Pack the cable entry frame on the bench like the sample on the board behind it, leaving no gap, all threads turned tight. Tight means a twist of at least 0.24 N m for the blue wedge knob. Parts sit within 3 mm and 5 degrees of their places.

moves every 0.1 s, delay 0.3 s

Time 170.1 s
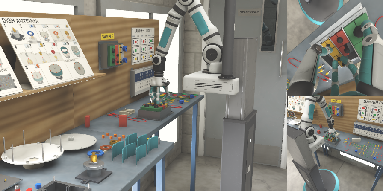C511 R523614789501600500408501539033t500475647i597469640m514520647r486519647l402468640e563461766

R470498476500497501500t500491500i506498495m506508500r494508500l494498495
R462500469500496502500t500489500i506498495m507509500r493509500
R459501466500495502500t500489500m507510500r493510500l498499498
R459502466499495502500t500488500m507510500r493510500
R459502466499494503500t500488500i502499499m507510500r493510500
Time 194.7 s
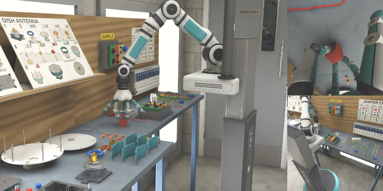C511 R472623721500600500491500400042t500471647i611464631m517523647r483524647l389464631e534480733

R501463500l506502504
R502458501i498501502m498496498l506502504
R504461504i501500499
R506468509
R511480520500502499500
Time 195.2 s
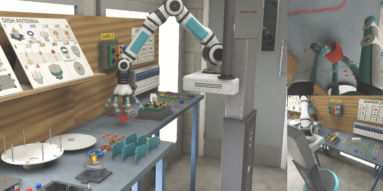C511 R472613721499600500491500400041t500472647i603467638m516523647r483524647l399467638e539475734

R518491531500503500500
R524497540500505500500
R528498546500507500500
R529499549500508500500
R529499549500508500500m499495499
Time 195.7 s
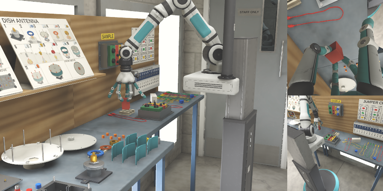C511 R476600730500600500489500401041t500472647i600468640m516523647r483524647l402468641e550466739

R529499548501509500500
R528499548501509500500
R528499549500508499500
R529499549500508499500
R527499546501507500500
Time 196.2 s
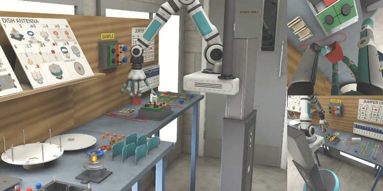C511 R491600756499600499474499403041t500472647i600468640m517523647r483524647l402469641e559460749

R524499540501505500500
R517500527
R510502515501501500500
R504504506
R501504502r501496498
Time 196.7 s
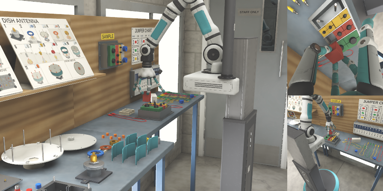C511 R505600781500600499461499408041t500471647i600468640m517523647r484524647l402469641e566458758

R501503500
R501501500
hold
hold
hold
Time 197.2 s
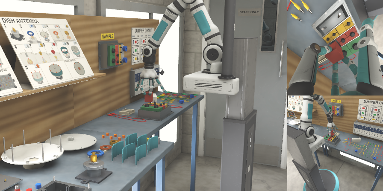C511 R507602785500600500460500408041t500471647i600468640m517523647r484523646l402469641e565459760

R502501500500501499500
R502503500500502499500
R502506501
R502508501
R501510500
R501511500
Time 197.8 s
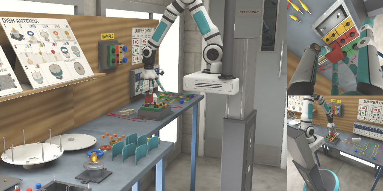C511 R508604785501600500459500409041t500471647i600468640m517523647r484523646l402469641e564459761

R501513500m499495498r500496499
R502515500
R502515500
R502512500
R501506501
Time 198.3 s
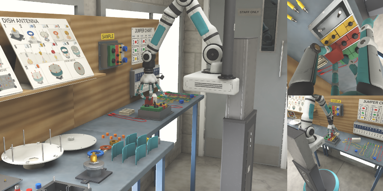C511 R508611785501600500459500409041t500471647i600468640m517523647r483523646l402469641e559462763

hold
R502499500
R502499500
Rt500505498i503499498m499497499r500497499
R501500501t500502500i501500499m500499500r500499500
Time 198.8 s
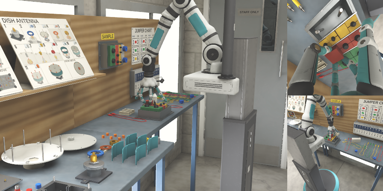C511 R508615785501600500459500409041t500471647i600468640m517523647r483523646l402469641e555465765

Rt500499500i501500500m501500500r500501500
R501500500i499500501m501500500
Rt500499500m501501500r499501500
Rt500499500i499500500l499500499
R501498501t500496500i506498495m503504500r497504500l492497495
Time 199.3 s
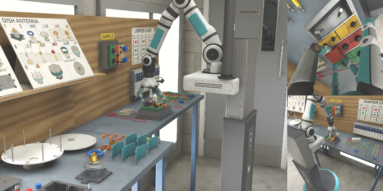C511 R508616785501600500459500409043t500470648i601468639m517523647r483524647l402469641e555465765

R502491501t500496499i509497493r498503500l489496492
R502484503500501500500t500500499i511496491m500500499r500499500l489496492
R503485512500503500500t500500499i508497493m500501499r499500500
R504491524500506500500
R505498538500510500500i504499497m500501500l496499496
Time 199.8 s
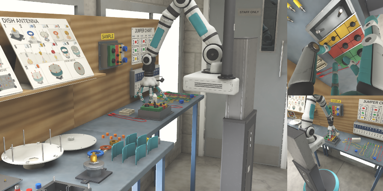C511 R508613785501600500458500409050t500467647i606466635m520526647r481527647l394465635e556464764

R506501549500514500500r500501500l497499497
R507502554500518500500l497499497
R508502555500520500500
R508502555501522500500
R507502554501523500500l497499497
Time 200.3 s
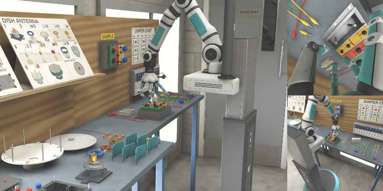C511 R509611804501600500442500418050t500467646i612464630m519527646r480526647l390464632e559464770

R507502554501523500500l497499497
R507502554501523500500
R507502554501522500500
R507502554501521500500
R507502554501520501500
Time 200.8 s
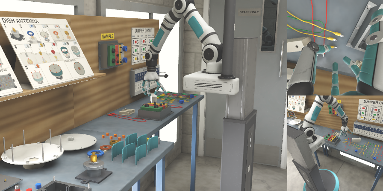C511 R513612834501600499413500450050t500467646i613463629m519527646r481527647l389464631e559471786

R507502552501518501500
R506502545500514500500
R505502536500509500500
R503505523501505500500
R502509512501503500500
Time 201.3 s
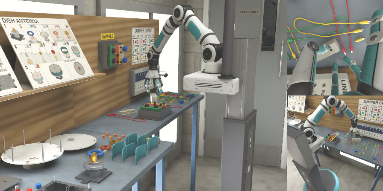C511 R516614864500600499401500485050t500467646i613463629m519527646r481527647l389464631e560482800

R501509504
R501507500
R501504498
hold
hold
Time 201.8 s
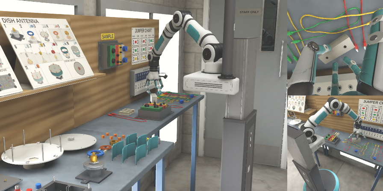C511 R517618873500600499400500493050t500467646i613463629m519527646r481527647l389464631e560490807

hold
hold
R500499499
R499498498
hold
R501499499
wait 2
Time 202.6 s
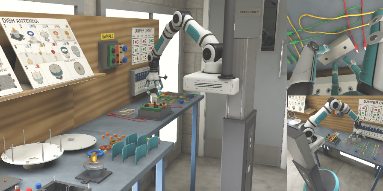C511 R517619873500600500400500493050t500467646i613463629m519527646r481527647l389464631e559490807

R500503499
R500508499
R501511499
R501511499t500501500m499499500r501499500l498499498
R501508499t500504500m497496500r503496500
R500504499
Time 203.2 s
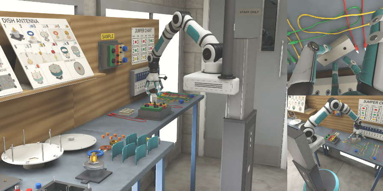C511 R517621873500600500400500493050t500467646i613463629m519527646r481527647l389464631e559491808

Rt500504500m497496500r503496500l499500499
R501499499t500504500m497496500r503496500
Rt500501500m500499500r500499500
Rt500507497i497501502m497495497r504495497l501500500
Rt500514493i494502505m493489494r507489494l503501502
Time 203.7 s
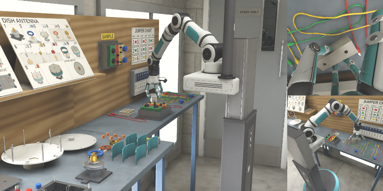C511 R517625873500600500400500493042t500471646i613463629m517523647r483523647l387463629e558494809

Rt500519490i494502505m490486491r510486491l505502505
Ri494502505m491487493l506502505
R501497500i494502505m492487493r508486493l505501504
R501487500i494502505r506486494l504501503
R500475499t500518491i494502504m494487494l503501502
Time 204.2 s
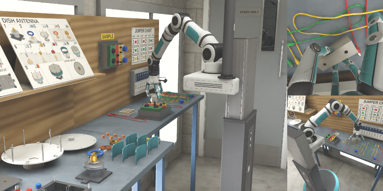C511 R517625873500600500400500493036t500473646i608465633m514521645r486521645l394466636e558494809

R500463499i494502504l502501502
R501457499i493502504m495486494
R501457498i493502504r505486493l502501501
R501464494i493502504l501500501
R502475484500497500500i494502503
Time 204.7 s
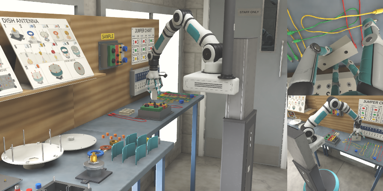C511 R517613873500600500400500493035t500473646i599468639m513521645r487521646l399467639e560488806

R503485474500493500500i495502503m496486493
R504493463500488500500
R504497457500484500500
R505498457500482500500r504485494
R505498460499482500500
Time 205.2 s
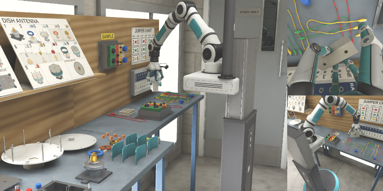C511 R518599865500600500401500486035t500473646i591471644m513521645r487521645l402468641e564477798

R504499463499482500500
R504499465500482500500m497486494r503485493
R504498466500482500500
R504498466500483500500
R504498466500483500500
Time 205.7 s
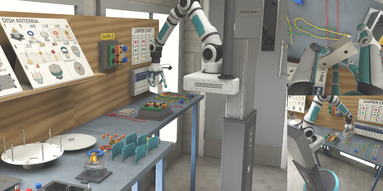C511 R520600842500600500412500453035t500473646i589471645m513520645r487520646l402468641e567468786

R505498466500482500500
R505498465499482500500
R504498463499482500500t500519490m498485494r502485493
R504499459500482500500
R505499457500483500500
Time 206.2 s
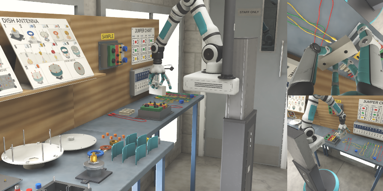C511 R522599824500600500432500426035t500473646i589471645m514520645r487520646l402468641e570461776

R505499462500487500500
R504501469500491500500
R503506481499495500500
R502509491499498500500
R501506498m499485493r501485493
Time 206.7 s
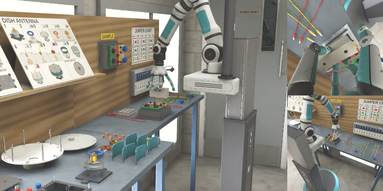C511 R524600802500600501457501410035t500472646i589471645m514520645r487520646l402468641e574457765

hold
hold
R502498500
Rm499486494r500485494
hold
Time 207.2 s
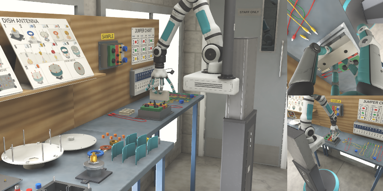C511 R524603798500600500460500408034t500472646i589471645m514519645r487520645l402468641e572457765

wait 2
Rm500486495
R502499501
hold
Rr499485494
hold
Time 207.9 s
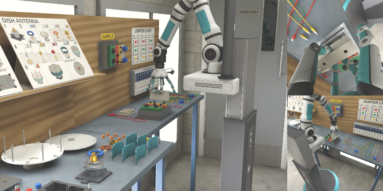C511 R524603798500600500460500408034t500472646i589471645m514519645r486519645l402468641e572457765

hold
R500501500501500499500
R500503500501500498500m501486495
R500502500
R501501500
R502503500r498485495
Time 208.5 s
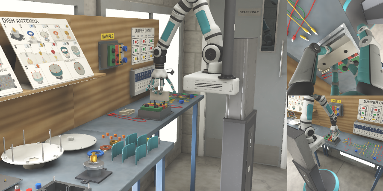C511 R524604799501600501460501408035t500472646i589471645m514519645r486519645l402468641e572457765

R502506499
R501508500
R501509500
R501511500t500521489m502485494
R502512500
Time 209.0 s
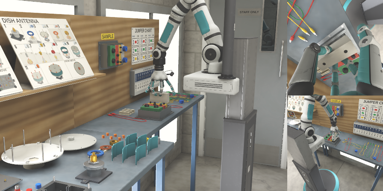C511 R524607799502600501460501408035t500472646i589471645m514520646r486519646l402468641e569459766

R502511500
R501509500
R501505500
hold
hold
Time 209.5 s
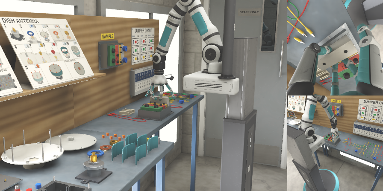C511 R524614799502600501460501408035t500472646i589471645m514519645r486519646l402468641e564462770

R502500500t500516492m498492496r502492496l499500499
Rt500506498m501496499r499496499
R501500500t500499500m501500500r499500500l499500500
Rm501500500r499500500
Rt500499500r499500500
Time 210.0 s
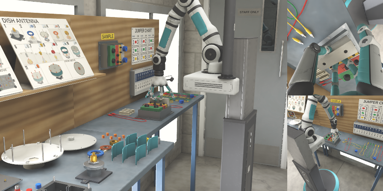C511 R524615799502600501460501408035t500472646i589471645m514520646r486520646l403468642e563463771

Rm501500500r499500500
Rt500496500i511496494m504505500r496505500l493498495
R502498500t500497500i515495491m504505501l490497492
R502491501t500498500i518494488m503505501l488496491
R503483503r498503501
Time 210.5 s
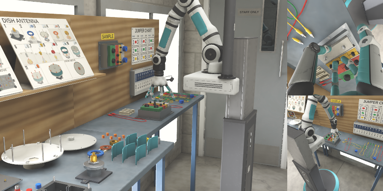C511 R524615799502600501460501408038t500470647i589471645m515521646r485521646l402468641e563463771

R508481511i510497492l494498494
R513484518l496499497
R512488520i504498496
R510491516i502499498
R506495508
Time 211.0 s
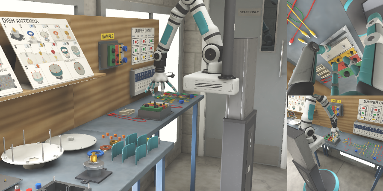C511 R526609802502600501460501408048t500467647i610465632m519526647r481526647l390464631e567460769

R503498502
hold
hold
Rt500497501i499500501m502503501r499503501l501500501
Rt500484504i493503506m510514504r491514504l507502506
Rt500463505i483506513m522530505r478530505l517505513
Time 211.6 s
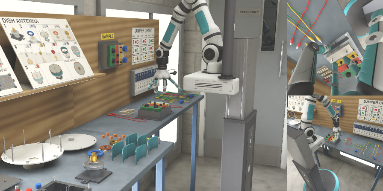C511 R530606807502600501460501408049t500467647i613463629m519526647r481526647l387464629e571459770

Rt500452500i476508515m529540500r471540500l524508515
Rt500459496i479507512m526535496r474535496l521507512
Rt500476495
Rt500489497
hold
hold
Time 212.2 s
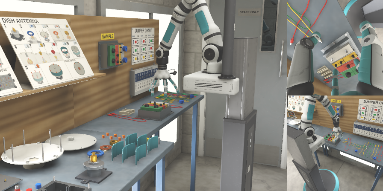C511 R530606807502600501460501408140t500421650i592470644m545563650r454563651l409470644e571459770

R502500502t500502500i498500501l501500501
R503500504t500510500i495501501m498497500r502497500l505501501
R505501507t500512500i492502500m496494500r504494500l508502500
R508502510t500511500i490503500m494492500r506492500l510503500
R510503514t500508499i490503499m494492499r506492499l509503499
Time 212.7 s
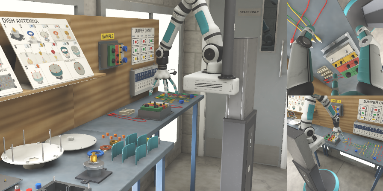C511 R530606808502600501460501408158t500410647i586472646m553572647r447573647l414472646e571459770

R511503517i490503499m494492499r506492499l509503499
R511503518t500504500i490504500m494492500r506492500l510504500
R512504518t500504500i490504500m493491500r506492500l511504500
R512504518t500505500i489504500m493491500r506491500l511504500
R512504518501499500500t500506500i489504500m493491500r506491500l511504500
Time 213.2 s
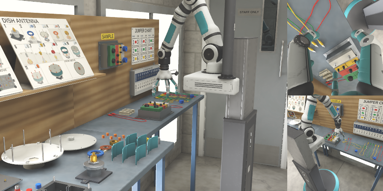C511 R534608814502600500460501408135t500426646i572476647m545561647r455562647l427476647e572460774

R512504518t500507500i488504500m493491500r506491500l511504500
R512504518t500508500i488504500m493491500r507491500l511504500
R512503518500500501500t500508500i488503500m493490500r507491500l511503500
R512503518t500509500i489503500m493490500r507491500l512503500
R512504518t500509500i489503500m493490500r507490500l512503500
